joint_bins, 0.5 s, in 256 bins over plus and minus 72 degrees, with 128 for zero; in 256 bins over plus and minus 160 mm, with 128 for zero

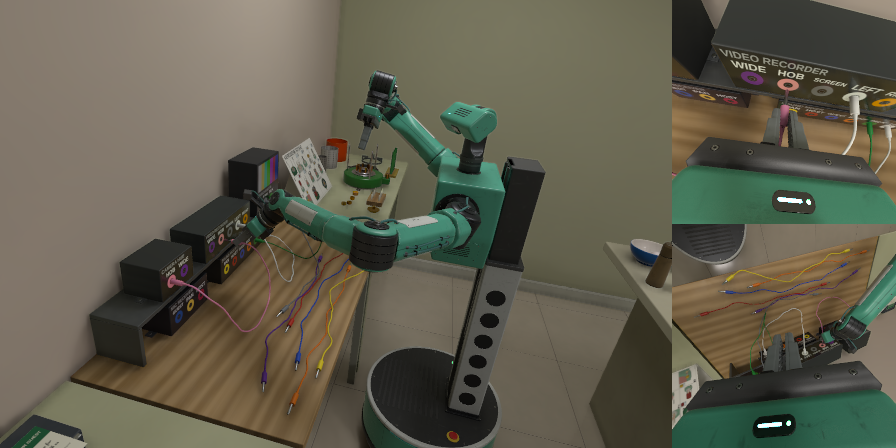R joints 124 14 -72 98 -62 88 -84, 409 92 453, 15 34 -93, 0 94 35, 5. L joints 108 62 -110 103 -118 53 54, 714 379 175, 71 1 -70, 1 -100 0, 12. Torso joints 598. Base. Camera 170 1435 785, 20 -89 -42, -96 -26 8

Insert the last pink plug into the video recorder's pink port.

128 128 128 128 128 128 128 18 127 127 128 126 128 127 128 0 128 128 128 128
